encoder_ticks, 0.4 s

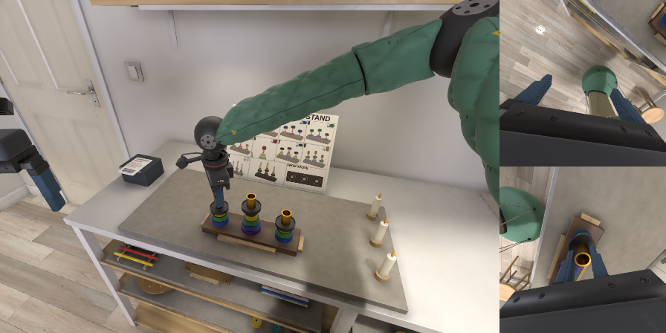R joints 114 18 -119 109 -74 64 155, 670 71 129, 0 0 -100, 96 29 0, 26. L joints 124 81 -98 140 -67 102 -119, 447 364 326, 0 0 -100, 0 -100 0, 110. Torso joints 607. Camera 150 1 586, 83 -3 -55, -4 -100 0
3343,2249,697,3286,1206,2772,3807,26,3461,2966,932,3643,1286,3206,700,110,607

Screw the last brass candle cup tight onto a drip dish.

3354,2243,684,3285,1217,2761,3917,0,3460,2966,932,3643,1286,3205,700,110,608
